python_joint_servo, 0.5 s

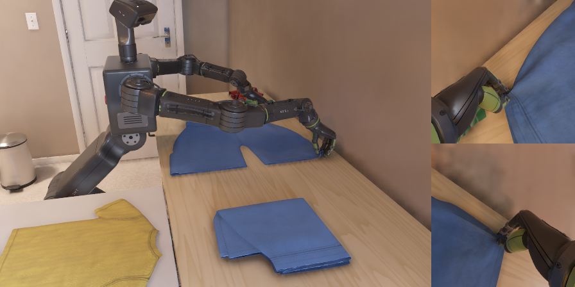R joints 80 25 -82 48 64 -52 29, 715 -230 797, 0 1 -100, 100 -1 0, 0, tips 15 36 125, 21 51 126, 7 50 126, -12 47 122, -28 49 109. L joints 80 42 -88 90 52 -62 57, 600 199 796, -1 1 -100, -100 0 1, 0, tips 16 -33 123, 22 -46 124, 5 -47 125, -12 -47 122, -28 -49 109. Torso joints 308. Base. Camera 61 -1418 1423, 18 89 -41, 98 -20 -2
right.servo_j([1.390, 0.442, -1.435, 0.833, 1.121, -0.910, 0.509])
right.gripper.move(0.000)
right.move_thumb(0.015, 0.036, 0.125)
right.move_index(0.021, 0.051, 0.126)
right.move_middle(0.007, 0.050, 0.126)
right.move_ring(-0.012, 0.047, 0.122)
right.move_little(-0.028, 0.049, 0.109)
left.servo_j([1.393, 0.728, -1.543, 1.562, 0.906, -1.086, 0.995])
left.gripper.move(0.000)
left.move_thumb(0.016, -0.033, 0.123)
left.move_index(0.022, -0.046, 0.124)
left.move_middle(0.005, -0.047, 0.125)
left.move_ring(-0.012, -0.047, 0.122)
left.move_little(-0.028, -0.049, 0.109)
torso.move(0.308)
base.move(0.000, 0.000, 0.000)

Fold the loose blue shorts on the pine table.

right.servo_j([1.446, 0.576, -1.425, 1.113, 1.076, -1.045, 0.636])
right.move_thumb(0.020, 0.074, 0.105)
right.move_index(0.019, 0.029, 0.115)
right.move_middle(0.005, 0.038, 0.120)
left.servo_j([1.412, 0.750, -1.531, 1.606, 0.920, -1.122, 0.996])
left.move_thumb(0.020, -0.065, 0.108)
left.move_index(0.018, -0.028, 0.114)
left.move_middle(0.005, -0.037, 0.119)
left.move_little(-0.028, -0.050, 0.109)
